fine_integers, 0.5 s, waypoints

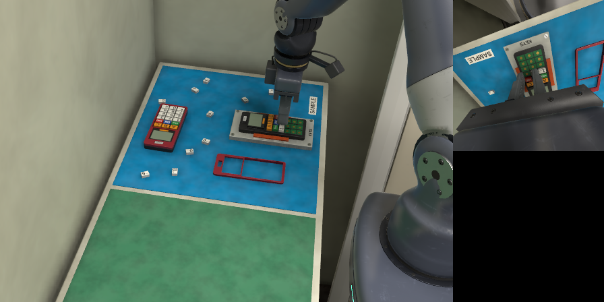R 310 -315 37, 1 0 -100, 1 100 0, 19. Base. Camera 318 643 772, 8 -74 -66, -99 -15 5
31049,-31538,3725,230,31340,-16,1876,0,0,0

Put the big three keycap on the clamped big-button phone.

33989,-30000,5432,6030,30792,-147,2676,5,-3,6
